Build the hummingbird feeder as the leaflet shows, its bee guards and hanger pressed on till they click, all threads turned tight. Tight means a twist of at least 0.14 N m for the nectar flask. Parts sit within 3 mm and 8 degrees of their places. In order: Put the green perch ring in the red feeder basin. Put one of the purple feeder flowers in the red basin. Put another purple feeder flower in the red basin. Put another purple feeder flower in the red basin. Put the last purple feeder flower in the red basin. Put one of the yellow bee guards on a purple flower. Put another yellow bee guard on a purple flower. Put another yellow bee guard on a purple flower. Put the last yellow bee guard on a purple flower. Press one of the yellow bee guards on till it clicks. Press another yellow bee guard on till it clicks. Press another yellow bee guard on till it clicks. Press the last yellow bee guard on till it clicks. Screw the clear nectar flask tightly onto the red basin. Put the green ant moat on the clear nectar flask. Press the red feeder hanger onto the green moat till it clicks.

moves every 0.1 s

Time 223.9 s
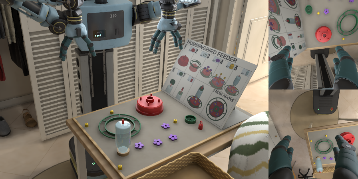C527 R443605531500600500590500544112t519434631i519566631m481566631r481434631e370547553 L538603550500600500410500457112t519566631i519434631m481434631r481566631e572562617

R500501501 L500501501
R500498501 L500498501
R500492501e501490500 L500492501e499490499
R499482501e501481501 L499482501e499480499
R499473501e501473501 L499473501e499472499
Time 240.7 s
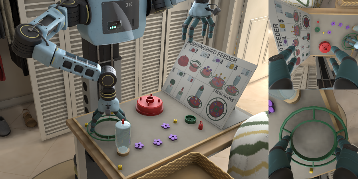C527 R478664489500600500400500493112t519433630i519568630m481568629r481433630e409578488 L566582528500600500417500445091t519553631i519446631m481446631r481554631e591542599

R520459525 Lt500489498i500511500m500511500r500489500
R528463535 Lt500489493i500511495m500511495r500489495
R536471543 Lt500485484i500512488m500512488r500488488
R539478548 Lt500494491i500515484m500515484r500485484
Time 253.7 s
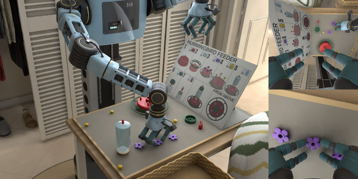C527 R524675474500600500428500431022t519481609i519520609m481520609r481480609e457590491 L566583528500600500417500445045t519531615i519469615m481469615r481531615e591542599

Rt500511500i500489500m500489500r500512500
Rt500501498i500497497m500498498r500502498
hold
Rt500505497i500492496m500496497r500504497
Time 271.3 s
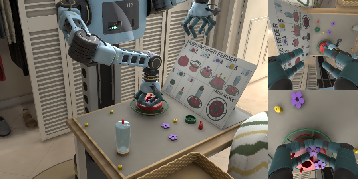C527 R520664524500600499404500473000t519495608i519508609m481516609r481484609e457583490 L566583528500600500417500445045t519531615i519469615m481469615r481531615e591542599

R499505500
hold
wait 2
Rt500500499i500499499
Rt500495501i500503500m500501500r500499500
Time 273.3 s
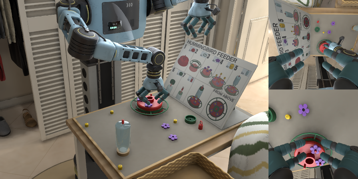C527 R523657519500600499404500471032t519476609i519525609m481524609r481476609e457580489 L566583528500600500417500445045t519531615i519469615m481469615r481531615e591542599

R534521455500492500500
R529530461500493500500
R520531472499494499500
R513527482499496499500
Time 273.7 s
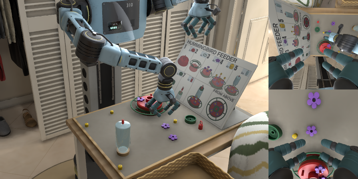C527 R534664505499600501407499463032t519476609i519525609m481524609r481476609e463584493 L566583528500600500417500445045t519531615i519469615m481469615r481531615e591542599

R507518490499497499500
hold
hold
R499502500
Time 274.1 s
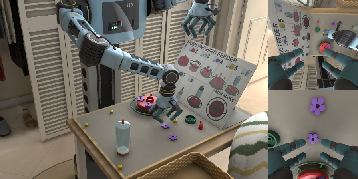C527 R536668502499600500408500461032t519476609i519525609m481524609r481476609e465587494 L566583528500600500417500445045t519531615i519469615m481469615r481531615e591542599

hold
hold
hold
R499508501
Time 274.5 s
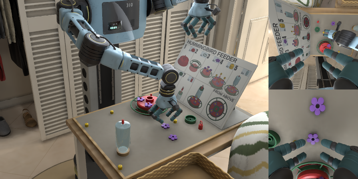C527 R536668502500600500408500460032t519476609i519525609m481524609r481476609e465587494 L566583528500600500417500445045t519531615i519469615m481469615r481531615e591542599

R499515501500500499500
R499518501
R499517501
R499512501
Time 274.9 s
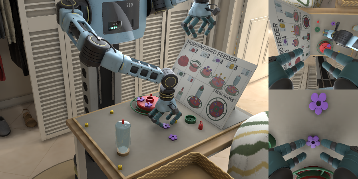C527 R536673502500600500408500461032t519476609i519525609m481524609r481476609e465589495 L566583528500600500417500445045t519531615i519469615m481469615r481531615e591542599

R499509501
hold
hold
hold
hold
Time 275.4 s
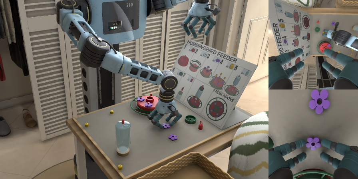C527 R536675502500600500408500460032t519476609i519525609m481524609r481476609e466590496 L566583528500600500417500445045t519531615i519469615m481469615r481531615e591542599

Rt500506500i500494500m500494500r500506500
Rt500512500i500488500m500488500r500512500
Rt500512500i500488500m500488500r500512500
Rt500502499i500497499m500497499r500503499
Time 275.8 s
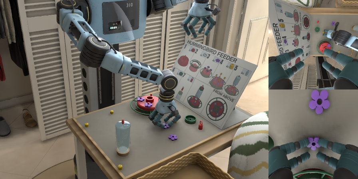C527 R536675502501600500408500460017t519485611i519518611m481514609r481486610e466590496 L566583528500600500417500445045t519531615i519469615m481469615r481531615e591542599

Rt500501497i500497496m500499497r500501497
Rt500502497i500494496m500498497r500502497
Rt500505498i500493497m500495498r500505498
hold
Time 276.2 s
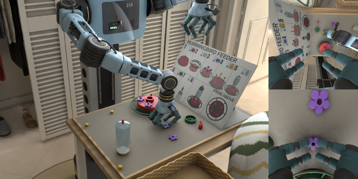C527 R536675502501600500408500460016t519485609i519516608m481512607r481488607e466590496 L566583528500600500417500445045t519531615i519469615m481469615r481531615e591542599

Rt500506498i500493497m500496499r500504499
Ri500492496
Rt500506497i500491496m500498499r500502499
R499500500
R498492500t500507496i500490494m500498498r500502498
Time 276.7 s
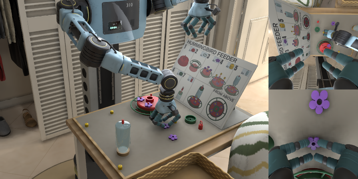C527 R536674502500600500408500460015t519485609i519517609m481508606r481491606e466590496 L566583528500600500417500445045t519531615i519469615m481469615r481531615e591542599

R498482501500501500500
R498469505500506500500t500508495i500488493m500497498r500503498
R496459512500512500500t500504498i500493497m500496498r500504498
R493456522500517500500t500497504i500503506m500504505r500496505e495473490
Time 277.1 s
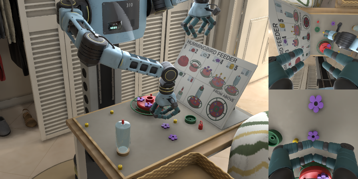C527 R535665504501600500405501467000t519493605i519506604m481506604r481493604e464586494 L566583528500600500417500445045t519531615i519469615m481469615r481531615e591542599

R493467521500515500500i500505506
Rt500497503r500496504
R497493507
hold
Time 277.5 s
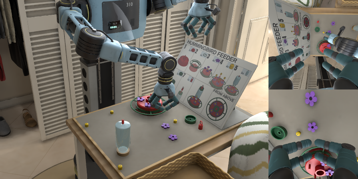C527 R534658509501600499403501477005t519489609i519511609m481511609r481489609e463581492 L566583528500600500417500445045t519531615i519469615m481469615r481531615e591542599

hold
hold
R501503492500496500500t500492500i500508500m500508500r500492500
R503507484500492500500t500487500i500514500m500513500r500486500
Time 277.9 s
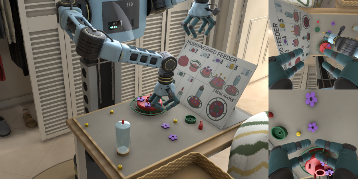C527 R535658508500600500403500476013t519485609i519514609m481514609r481486609e463581492 L566583528500600500417500445045t519531615i519469615m481469615r481531615e591542599

R504517480500488500500t500488500i500512500m500512500r500488500
R504526482500486500500
R502528488500487500500
R501524495500490500500
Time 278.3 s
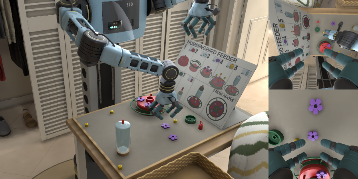C527 R536665502500600501407500463032t519476609i519524609m481524610r481476609e464584493 L566583528500600500417500445045t519531615i519469615m481469615r481531615e591542599

R500515498
hold
hold
hold
hold
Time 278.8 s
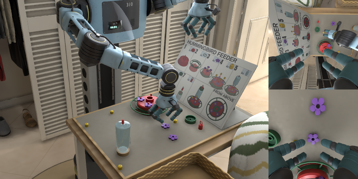C527 R536668502500600500409500460032t519475609i519524609m481524610r481476609e465586494 L566583528500600500417500445045t519531615i519469615m481469615r481531615e591542599

hold
hold
R499508501
R499516502
R499519502
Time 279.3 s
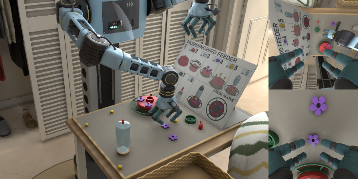C527 R536671502500600500409500460032t519475609i519524609m481524610r481476609e465587495 L566583528500600500417500445045t519531615i519469615m481469615r481531615e591542599

R498518502
R499513501
R499509500
hold
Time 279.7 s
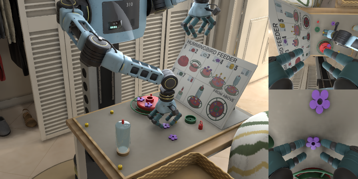C527 R536674502500600500409500460032t519475609i519524609m481524610r481476609e466589496 L566583528500600500417500445045t519531615i519469615m481469615r481531615e591542599

R499503500
hold
hold
hold
Rt500512500i500488500m500489500r500512500
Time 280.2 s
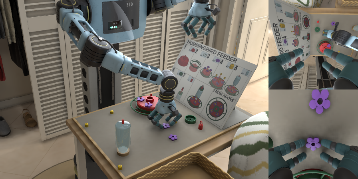C527 R536675502500600500409500460032t519476609i519524609m481524610r481476609e466590496 L566583528500600500417500445045t519531615i519469615m481469615r481531615e591542599

hold
Ri500491500r500509500
Rt500500498i500497497m500497497r500502497
hold
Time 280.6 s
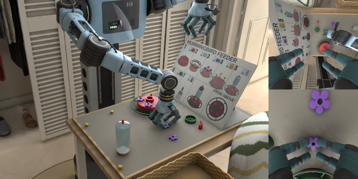C527 R536675502500600500409500460016t519484609i519516609m481514608r481486608e466589496 L566583528500600500417500445045t519531615i519469615m481469615r481531615e591542599

Rt500504497i500493496m500495497r500504497
Rr500505498
Rt500506498i500493498m500495498r500506498
Rt500506498i500492497m500496499
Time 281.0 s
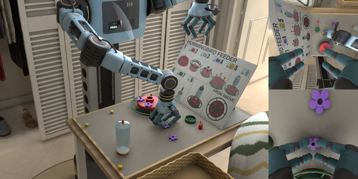C527 R536675502500600500409500460015t519484609i519516609m481509606r481491606e466589496 L566583528500600500417500445045t519531615i519469615m481469615r481531615e591542599

Ri500491496m500497499r500503499
Rt500507496i500490495
R499497500
R498488500t500508496i500489494m500498499r500502499
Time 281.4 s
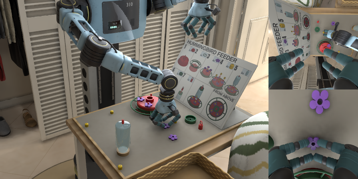C527 R536674502500600500409500460015t519485609i519516610m481507605r481493605e466589496 L566583528500600500417500445045t519531615i519469615m481469615r481531615e591542599

R498475503500503500500
R497463508499509500500t500508495i500487492m500497498r500503498
R494456518499515500500t500505497i500490494m500501501r500499501
R491454529500520500500t500506496i500489493m500500499r500500501
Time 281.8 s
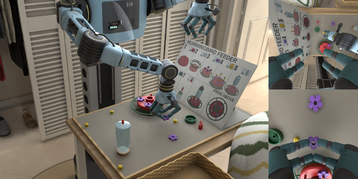C527 R535665504500600499406500466015t519485609i519517611m481507605r481493605e464584493 L566583528500600500417500445045t519531615i519469615m481469615r481531615e591542599

R487458541500522500500i500488492m500499499r500501499
R485464550500524500500t500507496i500486491m500497498r500503498
R483474557500524500500t500508494i500485489m500496497r500504496
R482483561501525500500t500509494i500484488m500495497r500505497
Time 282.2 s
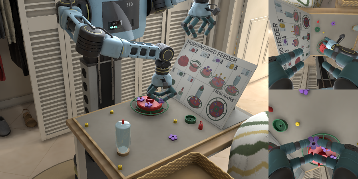C527 R532652521501600499400501494015t519485609i519516611m481506604r481494604e463579492 L566583528500600500417500445045t519531615i519469615m481469615r481531615e591542599

R481493563501524501500m500496497r500505497
R481503564501525501500r500504497
R482512560501523501500
R485519552500521500500
